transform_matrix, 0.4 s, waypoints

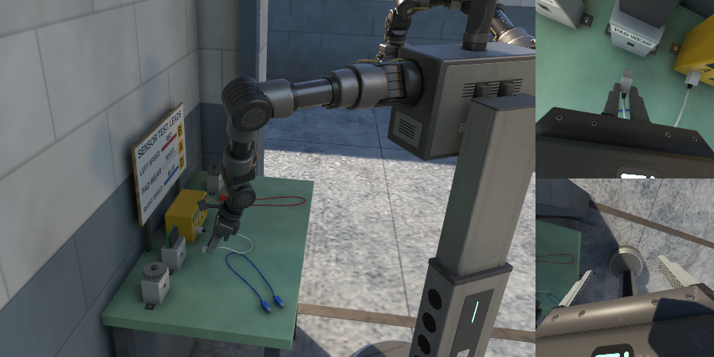R 548 -111 436, 0 0 -100, 0 -100 0, 110. L 195 701 59, 15 40 -91, 93 -36 -1, 17. Camera -951 980 869, 83 -33 -44, -36 -93 3
right matrix: 1.000 0.000 -0.001 0.548 0.000 -1.000 0.000 -0.111 -0.001 0.000 -1.000 0.436; gripper: 0.110
left matrix: 0.328 0.933 0.148 0.195 0.844 -0.359 0.399 0.701 0.425 -0.006 -0.905 0.059; gripper: 0.017

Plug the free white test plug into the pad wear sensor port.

left matrix: 0.438 0.875 0.207 0.190 0.789 -0.484 0.378 0.722 0.431 -0.002 -0.903 0.046; gripper: 0.000
